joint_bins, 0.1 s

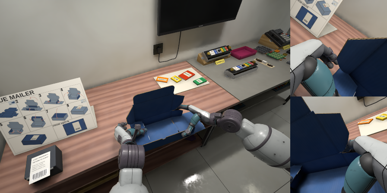R joints 22 29 -17 119 38 -41 58, 631 -81 58, 20 82 -54, 97 -22 1, 119, tips 23 -24 145, 30 142 145, 7 141 147. L joints 27 24 -16 120 8 -61 94, 694 151 65, 47 -65 -60, -72 -68 17, 99, tips 20 4 153, 30 -115 154, 6 -115 155. Torso joints 465. Base. Camera 276 251 697, 67 -28 -69, -42 -91 -4

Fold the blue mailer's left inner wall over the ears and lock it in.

128 128 128 128 128 128 128 255 129 130 128 128 126 129 128 128 128 125 119 129 131 109 119 136 179 128 128 128 128 128 128 128 128 128 128 128 128 128
